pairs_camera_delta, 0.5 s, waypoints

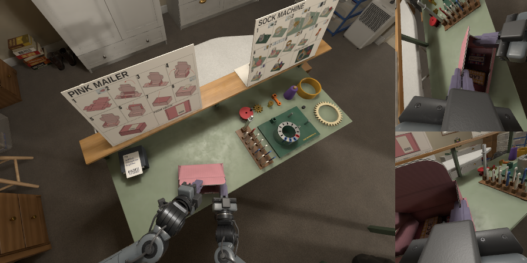R 112 225 804, 1 -84 55, 100 5 5, 2. L 4 208 711, 39 -24 89, 4 97 25, 6. Base. Head 0 68. Camera 943, 0 -37 -93

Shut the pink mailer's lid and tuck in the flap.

R: position x=+0 y=+0 z=+0 rotation rx=-0.6 ry=+0.1 rz=+0.1 grip=-2 | L: position x=+1 y=+16 z=+8 rotation rx=+20.9 ry=-0.7 rz=+0.3 grip=-6 | base forward=+0 left=+0 turn_left=+0.0 | head pan=+0.1 tilt=+0.0
